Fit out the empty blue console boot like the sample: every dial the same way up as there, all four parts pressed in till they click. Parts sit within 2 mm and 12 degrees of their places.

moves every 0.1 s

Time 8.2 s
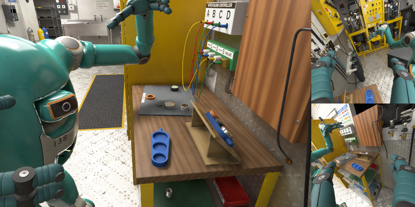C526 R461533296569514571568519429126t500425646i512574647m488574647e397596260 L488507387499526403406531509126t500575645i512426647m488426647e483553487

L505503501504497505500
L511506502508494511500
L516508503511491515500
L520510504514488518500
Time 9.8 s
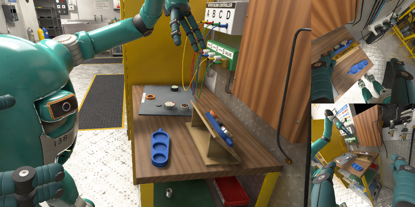C526 R461533296569514571568519429126t500425646i512574647m488574647e397596260 L524526392531586459448479417126t500575645i512426647m488426647e487519475

L521520507507474503500
L519522509507476501500
L514522510505482500500
L509518509503488500500
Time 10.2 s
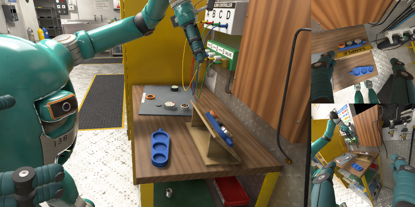C526 R461533296569514571568519429126t500425646i512574647m488574647e397596260 L532535396539590479480486403126t500575645i512426647m488426647e489518471

L504511506502493500500
hold
hold
L500500499
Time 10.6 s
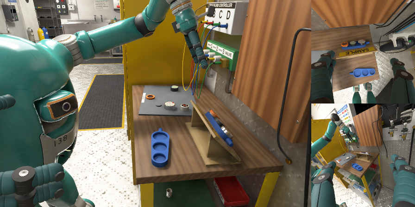C526 R461533296569514571568519429126t500425646i512574647m488574647e397596260 L534538398540590483487488402126t500575645i512426647m488426647e489519471

hold
hold
L501510507502497499500
L502521515503494499500
